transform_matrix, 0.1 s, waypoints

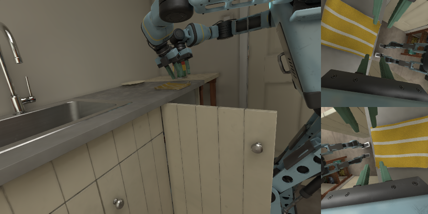R 520 -57 983, -25 19 -95, 97 -1 -26, 28. L 522 51 984, -25 -34 -91, -97 1 26, 31. Base. Camera 139 817 1064, 53 -81 -26, -85 -52 -12
right matrix: 0.061 0.967 -0.249 0.520 0.981 -0.012 0.193 -0.057 0.183 -0.256 -0.949 0.983; gripper: 0.028
left matrix: 0.076 -0.966 -0.248 0.522 -0.940 0.014 -0.340 0.051 0.332 0.259 -0.907 0.984; gripper: 0.031
base: 0.000 0.000 0.000

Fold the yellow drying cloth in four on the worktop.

right matrix: 0.062 0.965 -0.254 0.523 0.981 -0.012 0.193 -0.057 0.183 -0.261 -0.948 0.980; gripper: 0.029
left matrix: 0.077 -0.964 -0.253 0.525 -0.940 0.014 -0.340 0.050 0.331 0.264 -0.906 0.981
base: 0.000 0.000 0.001
